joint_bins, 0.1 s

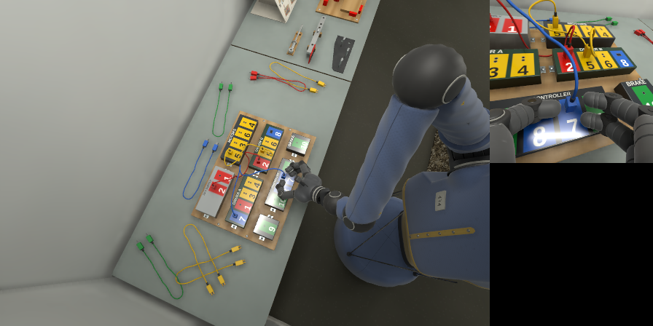R joints 142 -3 -137 133 -70 -3 -31, 665 -148 909, 56 -50 -66, -59 -80 12, 27, tips 0 -25 158, 15 25 160, -15 24 160. Torso joints 487. Base. Camera 749 168 2005, 6 -32 -95, -100 -5 -5

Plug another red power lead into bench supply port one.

132 129 131 130 127 132 128 45 128 128 128 128 128 128 128 128 128 128 128 128 128
